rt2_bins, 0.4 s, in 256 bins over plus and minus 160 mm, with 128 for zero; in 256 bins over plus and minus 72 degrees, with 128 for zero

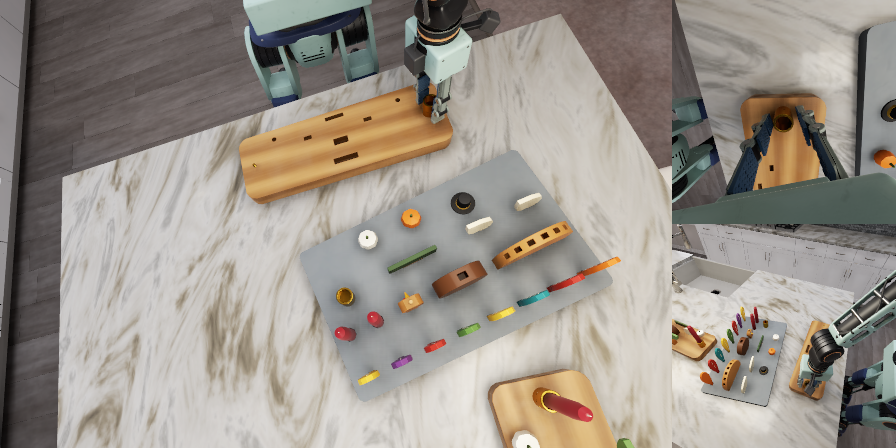R 378 225 64, 0 0 -100, 95 32 0, 43. Camera 811 76 700, -33 -11 -94, 16 97 -17

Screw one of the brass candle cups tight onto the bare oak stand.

0 128 128 128 128 128 135 175
